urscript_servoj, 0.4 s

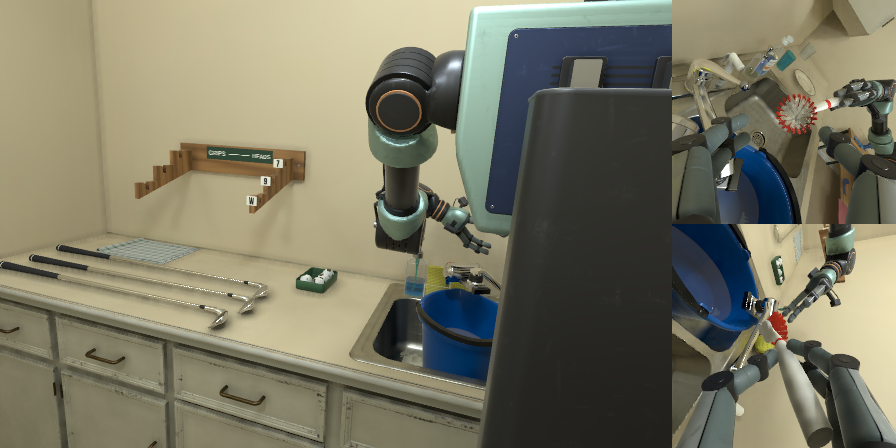R joints 6 14 106 72 -67 -57, 553 -110 282, 48 81 -32, 16 28 95, 7, tips 0 -14 145, 12 11 146, -12 9 146. L joints 35 4 65 68 -91 55, 616 57 257, 8 -90 -42, -68 -35 64, 76, tips 0 47 145, 12 -46 147, -12 -45 147. Torso joints 938. Base. Camera -524 136 510, 93 30 -21, 32 -94 6
servoj([0.1049, 0.2414, 1.8482, 1.2611, -1.1749, -0.9906]) # right
rq_move(242) # right
set_thumb([0.000, -0.014, 0.145]) # right
set_index([0.012, 0.011, 0.146]) # right
set_middle([-0.012, 0.009, 0.146]) # right
servoj([0.6134, 0.0633, 1.1299, 1.1866, -1.5922, 0.9571]) # left
rq_move(102) # left
set_thumb([0.000, 0.047, 0.145]) # left
set_index([0.012, -0.046, 0.147]) # left
set_middle([-0.012, -0.045, 0.147]) # left
set_torso([0.938])
set_base([0.000, 0.000, 0.0000])

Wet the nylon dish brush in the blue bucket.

servoj([0.0490, 0.2954, 2.1942, 0.8803, -1.4066, -0.2697]) # right
rq_move(255) # right
set_thumb([0.000, 0.010, 0.132]) # right
set_index([0.012, -0.009, 0.137]) # right
set_middle([-0.012, -0.009, 0.137]) # right
servoj([0.7798, 0.0436, 1.0804, 0.7800, -1.7598, 0.6889]) # left
rq_move(101) # left
set_thumb([0.000, 0.048, 0.145]) # left
set_base([0.000, 0.000, -0.0001])
